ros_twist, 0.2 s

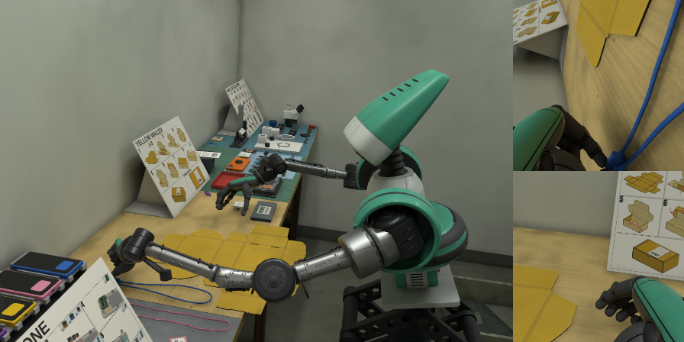R 574 -204 868, 13 55 -82, 99 -13 7, 76, tips 15 1 124, 21 93 126, 4 92 125, -13 92 122, -27 91 108. L 786 228 825, 65 7 -76, -10 99 1, 0, tips 15 -38 122, 16 -55 124, 6 -45 62, -10 -43 56, -22 -42 51. Base. Camera 205 1251 1540, 18 -92 -33, -97 -21 6

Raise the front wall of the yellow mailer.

right_twist: {linear: {x: 0.000, y: 0.000, z: 0.000}, angular: {x: 0.00, y: 0.00, z: 0.00}}
right_gripper: {position: 0.076}
right_thumb: {thumb_x: 0.000, thumb_y: 0.000, thumb_z: 0.000}
right_index: {index_x: 0.000, index_y: 0.000, index_z: 0.000}
right_middle: {middle_x: 0.000, middle_y: 0.000, middle_z: 0.000}
right_ring: {ring_x: 0.000, ring_y: 0.000, ring_z: 0.000}
right_little: {little_x: 0.000, little_y: 0.000, little_z: 0.000}
left_twist: {linear: {x: 0.000, y: 0.000, z: 0.000}, angular: {x: 0.00, y: 0.00, z: 0.00}}
left_gripper: {position: 0.000}
left_thumb: {thumb_x: -0.008, thumb_y: 0.034, thumb_z: 0.010}
left_index: {index_x: -0.001, index_y: -0.030, index_z: 0.006}
left_middle: {middle_x: 0.000, middle_y: 0.000, middle_z: 0.000}
left_ring: {ring_x: 0.000, ring_y: 0.003, ring_z: 0.006}
left_little: {little_x: 0.000, little_y: 0.000, little_z: 0.000}
cmd_vel: {linear: {x: 0.000, y: 0.000}, angular: {z: 0.00}}
